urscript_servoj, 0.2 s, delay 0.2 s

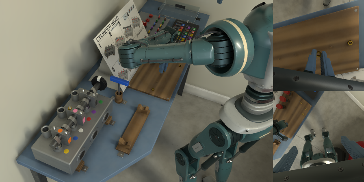R joints 120 32 -87 112 -59 97 -98, 342 -86 416, 0 0 -100, 0 -100 0, 110. L joints 62 45 -88 110 65 -80 79, 387 170 60, 0 0 -100, -21 98 0, 12. Torso joints 476. Base. Camera -415 815 942, 59 -37 -72, -47 -88 7
servoj([2.0930, 0.5642, -1.5241, 1.9590, -1.0351, 1.6921, -1.7019]) # right
rq_move(0) # right
servoj([1.0776, 0.7844, -1.5424, 1.9205, 1.1284, -1.3948, 1.3875]) # left
rq_move(227) # left
set_torso([0.476])
set_base([0.000, 0.000, 0.0000])

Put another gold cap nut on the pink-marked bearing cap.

servoj([2.0924, 0.5645, -1.5245, 1.9599, -1.0359, 1.6914, -1.7016]) # right
servoj([1.1387, 0.9546, -1.4684, 2.0786, 1.2276, -1.4718, 1.6260]) # left
rq_move(255) # left
set_base([0.000, 0.000, 0.0001])
